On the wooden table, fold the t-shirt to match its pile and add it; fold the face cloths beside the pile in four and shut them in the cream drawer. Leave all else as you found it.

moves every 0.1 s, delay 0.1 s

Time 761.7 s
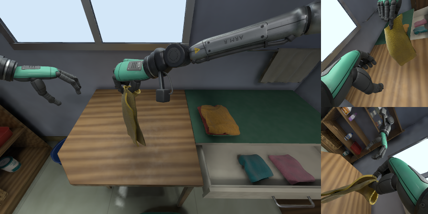C544 R471565332468589533406466500000t516535625i517551625m507545563r490543556l478542551e580499286 L419573333526596502424522439058t514489625i521417625m504417625r487416621l472414609e374539237 E500541

R481509497501501492500 L479520493l500499500
R484508497500501493500 L483516494499498500500t500501500
R488506498500500495500 L487512496
L493507498499499501500
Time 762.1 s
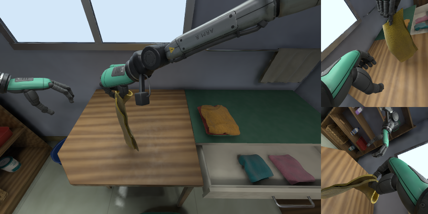C544 R463570330479592534403477501000t516535625i517550625m507545563r490543556l478542551e565492285 L410581330527596501426521436059t515490625i521416625m504416625r487416621l472413609e374536233 E500541

R499500500
hold
hold
hold
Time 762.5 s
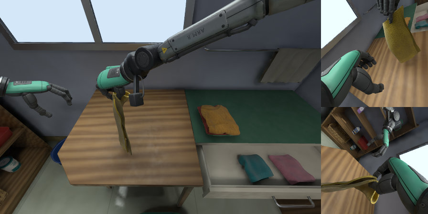C544 R462570330480592534402479500000t516535625i517550625m507545563r490543556l478542551e562491285 L408583330526597501427520435060t515491625i521416625m504416625r487416621l472413609e374536233 E500541

hold
hold
hold
hold
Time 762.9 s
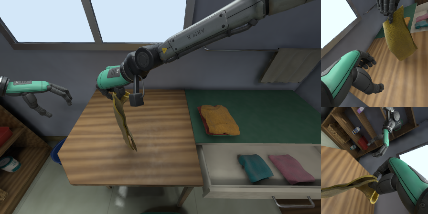C544 R462570330480592534402479500000t516535625i517550625m507545563r490543556l478542551e562491285 L408583330526597501427520435060t515491625i521416625m504416625r487416621l472413609e374536233 E500541

hold
hold
hold
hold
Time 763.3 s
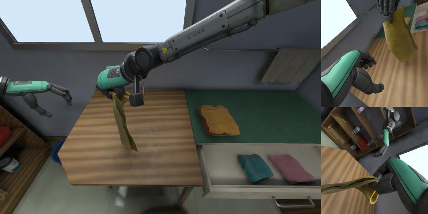C544 R462570330480592534402479500000t516535625i517550625m507545563r490543556l478542551e562491285 L408583330526597501427520435060t515491625i521416625m504416625r487416621l472413609e374536233 E500541

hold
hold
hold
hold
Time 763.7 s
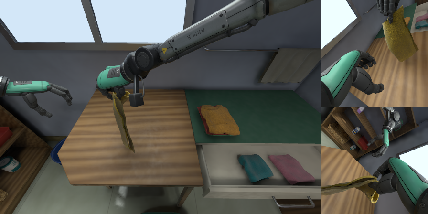C544 R462570330480592534402479500000t516535625i517550625m507545563r490543556l478542551e562491285 L408583330526597501427520435060t515491625i521416625m504416625r487416621l472413609e374536233 E500541

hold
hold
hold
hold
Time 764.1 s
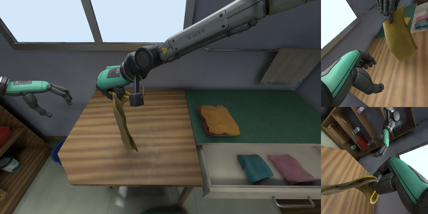C544 R462570330480592534402479500000t516535625i517550625m507545563r490543556l478542551e562491285 L408583330526597501427520435060t515491625i521416625m504416625r487416621l472413609e374536233 E500541

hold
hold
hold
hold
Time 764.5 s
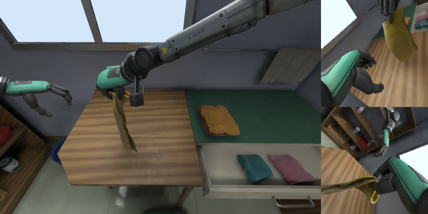C544 R462570330480592534402479500000t516535625i517550625m507545563r490543556l478542551e562491285 L408583330526597501427520435060t515491625i521416625m504416625r487416621l472413609e374536233 E500541

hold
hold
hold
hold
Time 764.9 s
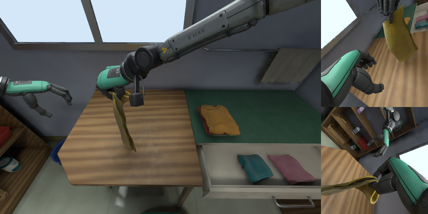C544 R462570330480592534402479500000t516535625i517550625m507545563r490543556l478542551e562491285 L408583330526597501427520435060t515491625i521416625m504416625r487416621l472413609e374536233 E500541

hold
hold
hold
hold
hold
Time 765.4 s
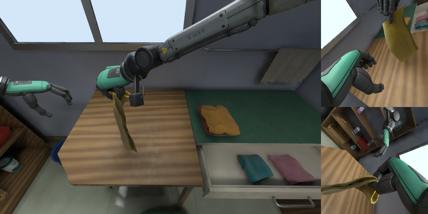C544 R462570330480592534402479500000t516535625i517550625m507545563r490543556l478542551e562491285 L408583330526597501427520435060t515491625i521416625m504416625r487416621l472413609e374536233 E500541

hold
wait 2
Re495494496
hold
Re494494496
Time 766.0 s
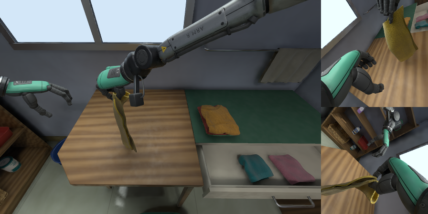C544 R462570330480592534402479500000t516535625i517550625m507545563r490543556l478542551e561491284 L408583330526597501427520435060t515491625i521416625m504416625r487416621l472413609e374536233 E500541

hold
Re495495496
hold
Re495495496
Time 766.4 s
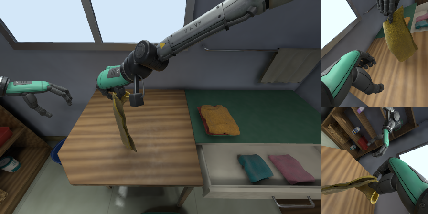C544 R462570330480592534402479500000t516535625i517550625m507545563r490543556l478542551e559489283 L408583330526597501427520435060t515491625i521416625m504416625r487416621l472413609e374536233 E500541

hold
Re495495496
hold
Re494495496
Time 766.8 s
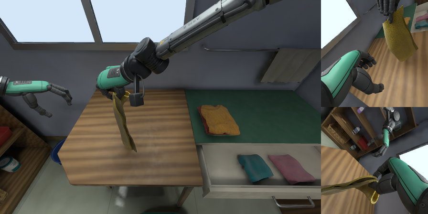C544 R462570330480592534402479500000t516535625i517550625m507545563r490543556l478542551e558487282 L408583330526597501427520435060t515491625i521416625m504416625r487416621l472413609e374536233 E500541

Re493494495
Re492494494
Re491494494
Re489492492
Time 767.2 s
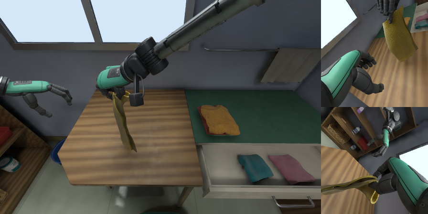C544 R462570330480592534402479500000t516535625i517550625m507545563r490543556l478542551e555485280 L408583330526597501427520435060t515491625i521416625m504416625r487416621l472413609e374536233 E500541

Re486491490
R500500500500501500500e484491489
R499500499500503499500e490494493
R498500498500504499500e498499499
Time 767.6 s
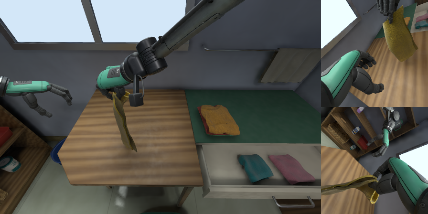C544 R462571330481592534402479501000t516535625i517550625m507545563r490543556l478542551e549482276 L408583330526597501427520435060t515491625i521416625m504416625r487416621l472413609e374536233 E500541

R497501498500506499500
R496501498500508499500 L501500500
R495501498500508498500
R495502497499508498500
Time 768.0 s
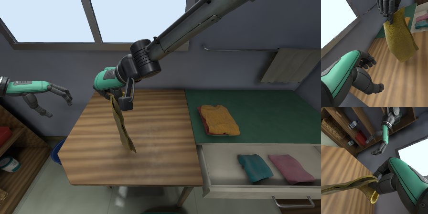C544 R460571329486592535402481511000t516535625i517550624m507545563r490543556l478542551e551483277 L408583330526597501427520435060t515491625i521416625m504416625r487416621l472413609e374536233 E500541

R495501496499508498500e512515514
R495501497500508498500e511516514
R496501498500508499500e503511509
R495501498500509499500e499507506
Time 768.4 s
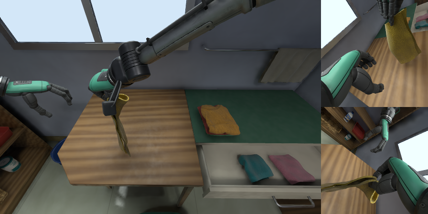C545 R458572328493593536404484522000t516535625i517550624m507545563r490543556l478542551e554488282 L408583329526597501427520435060t515491625i521416625m504416625r487416621l472413609e374536233 E500541

R495501497500509498500e497507506
R495501497500508498500e495507505
R495502498500508498500e494506504
R495502498500508499500e493506503
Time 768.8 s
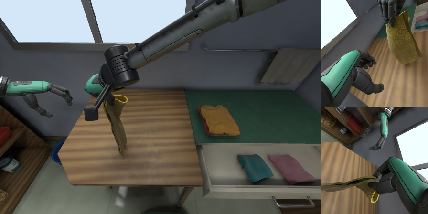C544 R456573327499593536407486535000t516535625i517550624m507545563r490543556l478542551e553491285 L408583330526597501427520435060t515491625i521416625m504416625r487416621l472413609e374536233 E500541

R495501497500508499500e491506503
R496501497499508498500e491506503
R496501498499508498500e490506503
R495502497500508498500e489507503
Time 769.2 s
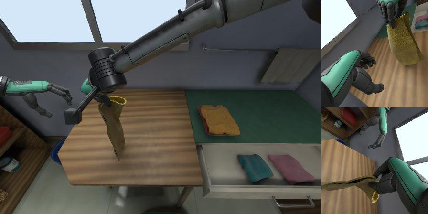C544 R455573326506594535412488546000t516535625i517550624m507545563r490543556l478542551e550494286 L408583330526597501427520435060t515491625i521416625m504416625r487416621l472413609e374536233 E500541

R495501498500509498500e489506502
R495501498500508498500e490506502
R496501498500506499500e492507503
R497501498500505499500t505539480e494507503
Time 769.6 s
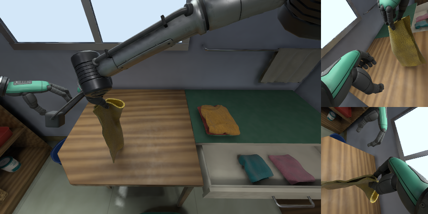C544 R453574325512593533418491556000t515535625i517550624m507545563r490543556l478542551e546496287 L408583330526597501427520435060t515491625i521416625m504416625r487416621l472413609e374536233 E500541

hold
hold
hold
hold
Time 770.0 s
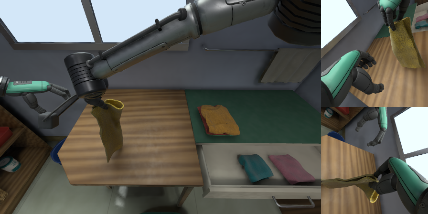C544 R452574325514593533420491559000t515535625i517550624m507545563r490543556l478542551e544498288 L408583330526597501427520435060t515491625i521416625m504416625r487416621l472413609e374536233 E500541

hold
hold
hold
hold
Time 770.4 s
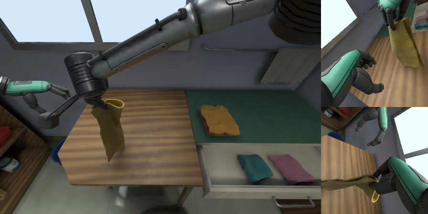C544 R452574325514593533420491559000t515535625i517550624m507545563r490543556l478542551e544498288 L408583330526597501427520435060t515491625i521416625m504416625r487416621l472413609e374536233 E500541

hold
hold
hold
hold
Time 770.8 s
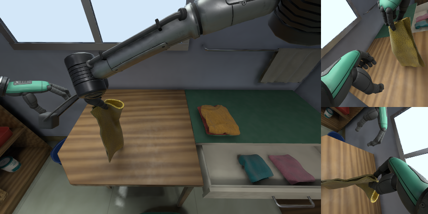C544 R452574325514593533420491559000t515535625i517550624m507545563r490543556l478542551e544498288 L408583330526597501427520435060t515491625i521416625m504416625r487416621l472413609e374536233 E500541

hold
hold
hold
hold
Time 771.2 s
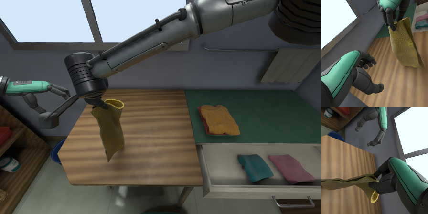C544 R452574325514593533420491559000t515535625i517550624m507545563r490543556l478542551e544498288 L408583330526597501427520435060t515491625i521416625m504416625r487416621l472413609e374536233 E500541

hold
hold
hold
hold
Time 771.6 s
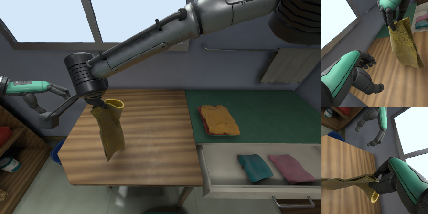C544 R452574325514593533420491559000t515535625i517550624m507545563r490543556l478542551e544498288 L408583330526597501427520435060t515491625i521416625m504416625r487416621l472413609e374536233 E500541

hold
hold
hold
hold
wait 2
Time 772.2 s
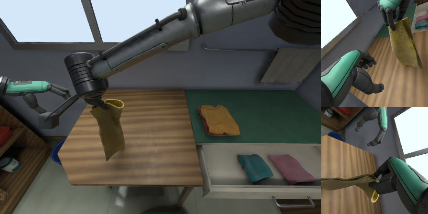C544 R452574325514593533420491559000t515535625i517550624m507545563r490543556l478542551e544498288 L408583330526597501427520435060t515491625i521416625m504416625r487416621l472413609e374536233 E500541

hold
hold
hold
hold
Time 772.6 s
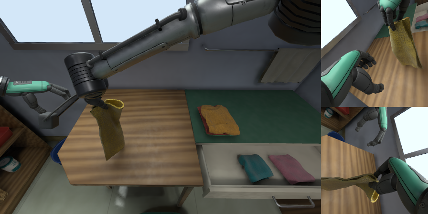C544 R452574325514593533420491559000t515535625i517550624m507545563r490543556l478542551e544498288 L408583330526597501427520435060t515491625i521416625m504416625r487416621l472413609e374536233 E500541

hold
R501504500500498500500
R503509499499496500500e508510507
R505513499499494500500e513517511
R506515500500492500500
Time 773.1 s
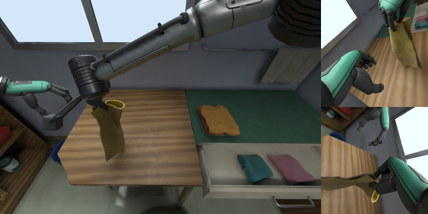C544 R453576325513594533418491556000t515535625i517550624m507545563r490543556l478542551e546500289 L408583330526597501427520435060t515491625i521416625m504416625r487416621l472413609e374536233 E500541

R507515499500492501500
R508513498500493501500
R510512499500494501500
R512512499500496500500
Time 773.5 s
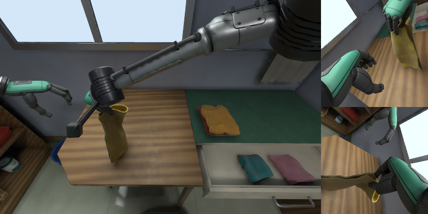C545 R455582325508594534412491547000t516535625i517550624m507545563r490543556l478542551e551505292 L408583330526597501427520435060t515491625i521416625m504416625r487416621l472413609e374536233 E500541

R514510499500497500500
R515509499500497501500e517510504
R516509498500497501500e522514505
R516508499500497501500e522514504
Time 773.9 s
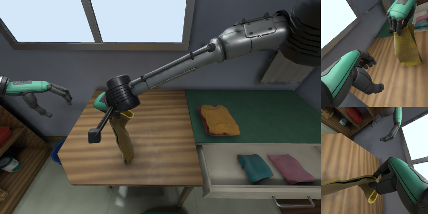C544 R461587324506594535410490542000t516535625i517550624m507545563r490543556l478542551e558508294 L408583330526597501427520435060t515491625i521416625m504416625r487416621l472413609e374536233 E500541

R516506500500497500500e518507501
R516506499500497500500e516502499
R516506499500497500500
R516506499500497501500
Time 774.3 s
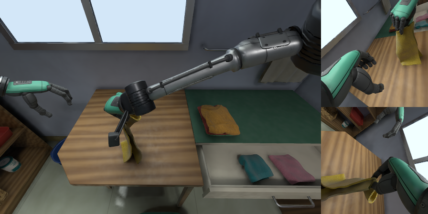C544 R468590324503593535408489538000t516535625i517550624m507545563r490543556l478542551e566512295 L408583330526597501427520435060t515491625i521416625m504416625r487416621l472413609e374536233 E500541

R517506499500497501500
R517505500500497500500
R516506500500496500500
R515506500500496500500
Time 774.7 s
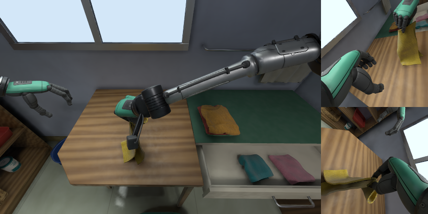C544 R475593324501593536406488533000t516535625i517550624m507545563r490543556l478542551e574513294 L408583330526597501427520435060t515491625i521416625m504416625r487416621l472413609e374536233 E500541

R515508500500496500500
R515508500500495499500
R514509499499495499500
R514510500499495499500
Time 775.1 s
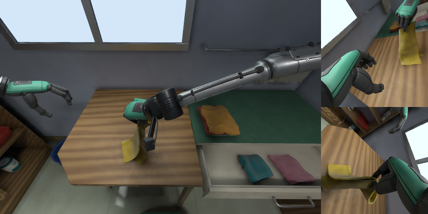C544 R481596324499593536404488527000t516535625i517550624m507545563r490543556l478542551e580515292 L408583330526597501427520435060t515491625i521416625m504416625r487416621l472413609e374536233 E500541

R513511500500495500500
R513511500500496500500e508501497
R512511500500496499500e504500498
R511511500500496498500
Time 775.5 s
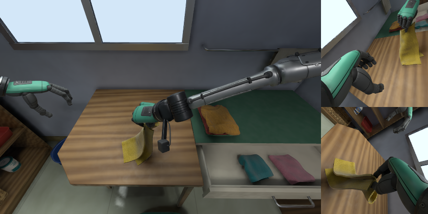C544 R487601324497593535403489520000t516535625i517550624m507545563r490543556l478542551e585516291 L408583330526597501427520435060t515491625i521416625m504416625r487416621l472413609e374536233 E500541

R511512500499496498500
R510513500499496498500
R510514500500496498500
R509514499500497498500
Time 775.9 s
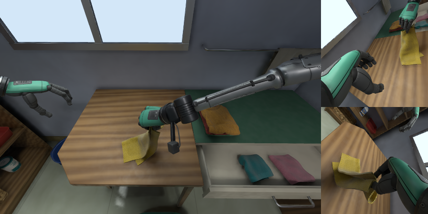C544 R492607324497594535401492514000t516535625i517550624m507545563r490543556l478542551e586516290 L408583330526597501427520435060t515491625i521416625m504416625r487416621l472413609e374536233 E500541

R509514500500497497500
R508514500499497497500
R506512500499497498500
R504508499500498499500
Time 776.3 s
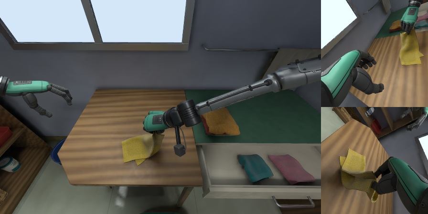C544 R496613324499594534401495509000t516535625i517550624m507545563r490543556l478542551e585517291 L408583330526597501427520435060t515491625i521416625m504416625r487416621l472413609e374536233 E500541

R502504499
R501501500
hold
hold
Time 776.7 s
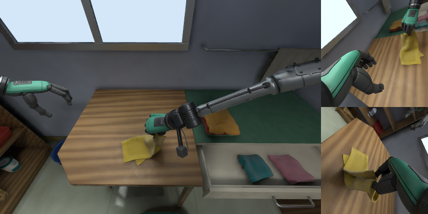C544 R497615324499594534400496508000t516535625i517550624m507545563r490543556l478542551e586518291 L408583330526597501427520435060t515491625i521416625m504416625r487416621l472413609e374536233 E500541

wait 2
R497496500
R494491500500502500500
R491487500500503501500
R489485501500503501500
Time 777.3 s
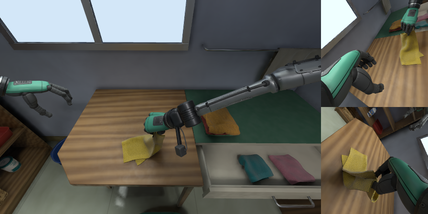C544 R495613324500594534400496509000t516535625i517550624m507545563r490543556l478542551e585517291 L408583330526597501427520435060t515491625i521416625m504416625r487416621l472413609e374536233 E500541

R489484501500504501500
R489484501500504501500
R489484502501504501500
R488484502501504501500
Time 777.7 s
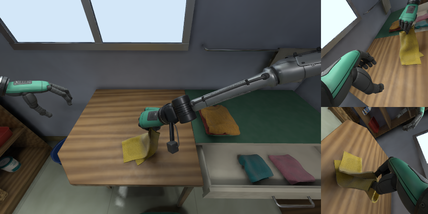C544 R491607325500594534401495514000t516535625i517550624m507545563r490543556l478542551e583514291 L408583330526597501427520435060t515491625i521416625m504416625r487416621l472413609e374536233 E500541

R488485502500504501500e490488500
R488485503500504501500e488488500
R488485503500504500500e489490500
R488485502500504500500
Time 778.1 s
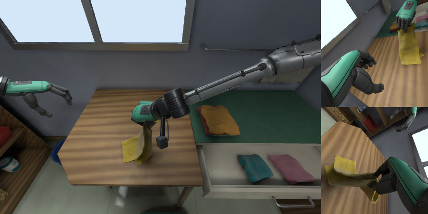C544 R486600326500594535402493520000t516535625i517550624m507545563r490543556l478542551e579510291 L408583330526597501427520435060t515491625i521416625m504416625r487416621l472413609e374536233 E500541

R487484503501504500500
R487485504501504500500
R487485503500504501500
R486485503500504501500
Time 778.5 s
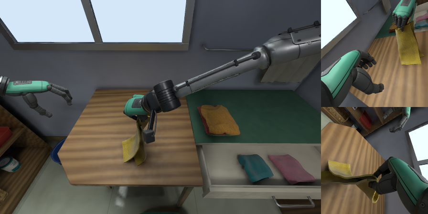C544 R480594327503594535404493526000t516535625i517550624m507545563r490543556l478542551e574507291 L408583330526597501427520435060t515491625i521416625m504416625r487416621l472413609e374536233 E500541

R486485504500504500500
R487485505500504500500
R487486505500504500500
R486486505501504501500
